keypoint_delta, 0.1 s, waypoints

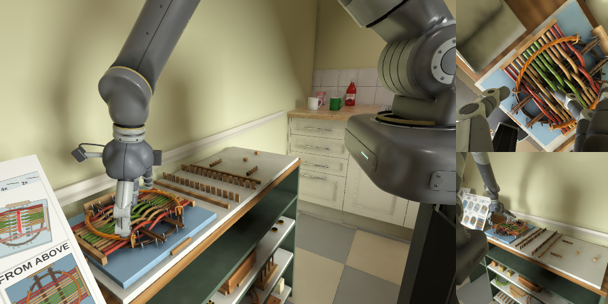R -233 290 481, -17 98 4, -19 -7 98, 89, tips 0 -56 175, 30 124 157, 0 57 178, -30 122 159. Base. Camera 390, -1 31 95, 100 4 0

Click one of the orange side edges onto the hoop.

R498497524527501470486501517t500485501i500500500m500512500r500503497 B500500500
